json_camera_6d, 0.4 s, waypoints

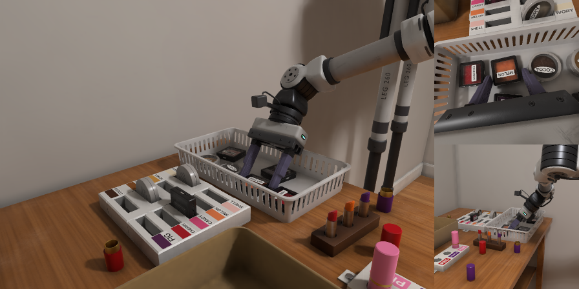R 87 68 650, -41 90 -14, -72 -23 66, 64. Camera 316, -3 -93 -36
{"arm": {"position": [0.087, 0.068, 0.650], "rotation": [-0.557, -0.373, -0.742, -0.720, -0.228, 0.655], "gripper": 0.064}}

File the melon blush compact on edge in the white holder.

{"arm": {"position": [0.087, 0.064, 0.647], "rotation": [-0.553, -0.372, -0.746, -0.723, -0.231, 0.651], "gripper": 0.052}}
